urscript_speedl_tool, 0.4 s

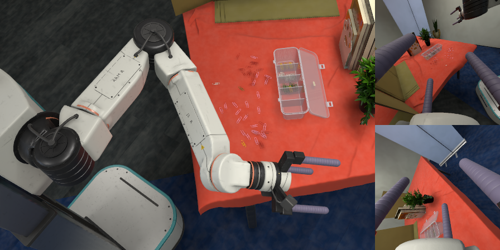R 162 867 304, 92 39 -1, -9 19 -98, 116. L -323 766 1014, 74 15 -65, -66 -1 -75, 116. Camera 1117, -16 86 48, 98 18 0

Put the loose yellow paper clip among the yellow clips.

speedl(in_tool([-0.011, -0.021, -0.003, -0.03, -0.10, 0.00]), a=5) # right
rq_move(0) # right
speedl(in_tool([0.000, 0.000, 0.000, 0.00, 0.00, 0.00]), a=5) # left
rq_move(0) # left
